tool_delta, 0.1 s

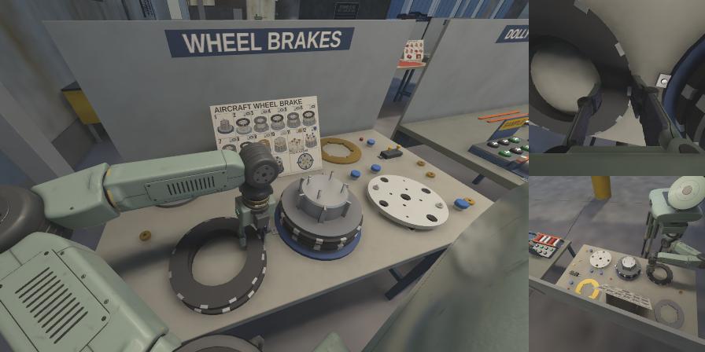R -33 470 295, -8 100 -4, 89 9 44, 44. Base. Head -34 40. Camera 507, 0 64 77, 100 0 0

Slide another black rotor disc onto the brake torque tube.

R500498490495500500488 B500500500 E500500
